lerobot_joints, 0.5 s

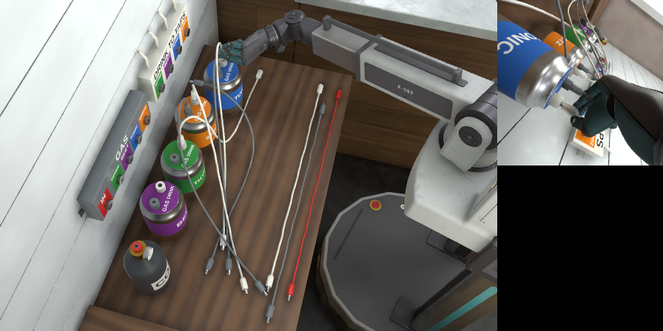R joints 15 74 146 88 -68 172, 785 10 991, 94 29 -16, -30 95 -1, 6, tips 14 33 122, 23 57 122, 8 51 123, -8 29 71, -16 29 61. Torso joints 709. Base. Camera 168 864 2155, 26 -42 -87, -85 -53 0
{"j1.pos": 14.9, "j2.pos": 74.3, "j3.pos": 145.8, "j4.pos": 87.7, "j5.pos": -68.3, "j6.pos": 171.6, "grip.pos": 7, "thumb_x.pos": 14.5, "thumb_y.pos": 32.7, "thumb_z.pos": 122.3, "index_x.pos": 23.1, "index_y.pos": 57.3, "index_z.pos": 121.8, "middle_x.pos": 8.5, "middle_y.pos": 50.9, "middle_z.pos": 123.4, "ring_x.pos": -8.3, "ring_y.pos": 28.8, "ring_z.pos": 70.6, "little_x.pos": -16.2, "little_y.pos": 29.5, "little_z.pos": 60.8, "t1.pos": 708.6, "forward.pos": 0.0, "left.pos": 0.0, "turn_left.pos": 0.0}

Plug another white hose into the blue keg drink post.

{"j1.pos": 14.9, "j2.pos": 73.6, "j3.pos": 147.8, "j4.pos": 87.9, "j5.pos": -68.4, "j6.pos": 170.9, "grip.pos": 0, "thumb_x.pos": 21.6, "thumb_y.pos": 75.9, "thumb_z.pos": 96.2, "index_x.pos": 19.3, "index_y.pos": 36.1, "index_z.pos": 112.8, "middle_x.pos": 3.3, "middle_y.pos": 27.4, "middle_z.pos": 108.4, "ring_x.pos": -8.2, "ring_y.pos": 28.2, "ring_z.pos": 65.0, "little_x.pos": -16.2, "little_y.pos": 30.7, "little_z.pos": 58.0, "t1.pos": 708.3, "forward.pos": 0.2, "left.pos": 0.0, "turn_left.pos": 0.0}
